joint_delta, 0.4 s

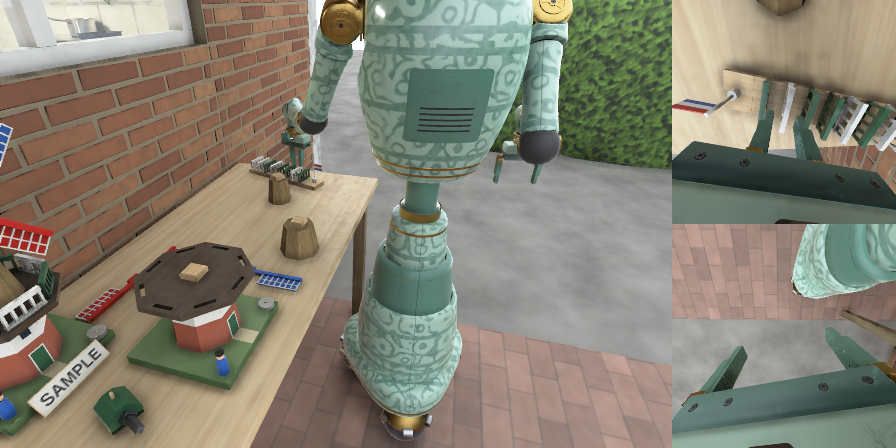R joints -37 -3 20 134 150 118 123, 134 -320 887, -1 0 -100, 0 100 0, 110. L joints 16 16 15 69 45 -105 -16, 404 438 826, 1 0 -100, 50 87 0, 28. Torso joints 476. Base. Camera -1036 196 1402, 86 5 -51, 6 -100 -1

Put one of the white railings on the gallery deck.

L517514477410475598457500
